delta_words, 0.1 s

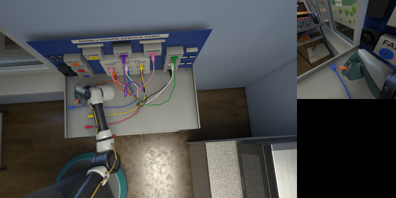R -370 1242 219, -46 80 -40, -65 0 76, 0, tips 16 35 124, 16 57 126, 7 44 65, -9 41 57, -21 40 52. Base. Camera 1270, 0 98 18, 100 0 0

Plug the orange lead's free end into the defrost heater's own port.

R up 18 near 3 cw 8 close 1t500508498i501492498m500501499r499502499l500501500 B500500500
